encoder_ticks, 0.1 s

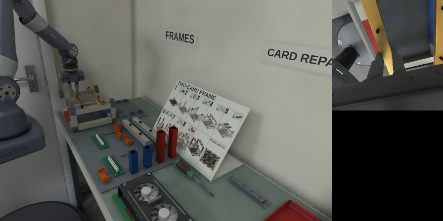R joints -18 23 108 -1 49 -59, 390 107 146, 0 -1 -100, 98 -21 0, 19. Torso joints 516. Base. Camera -63 -953 547, 68 61 -41, 68 -73 5
1841,2306,3281,2041,2606,1372,19,516,0,0,2048

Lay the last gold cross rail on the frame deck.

1842,2314,3284,2041,2595,1370,0,516,0,0,2048
